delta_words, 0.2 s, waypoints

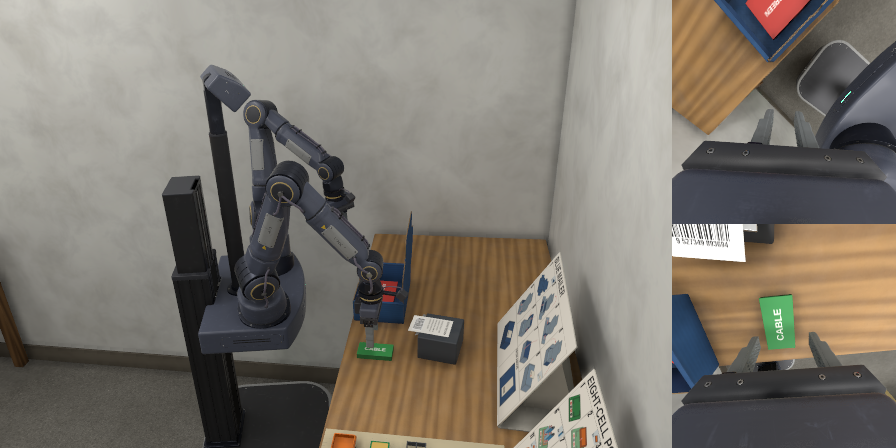R 43 1053 1378, -1 100 -1, -20 -1 -98, 70. L -39 946 1817, 9 100 0, -85 7 -53, 30. Base. Camera 1127, -3 45 89, 100 6 0

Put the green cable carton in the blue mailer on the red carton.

R right 2 down 7 away 2 tipaway 0 L right 0 B500500500
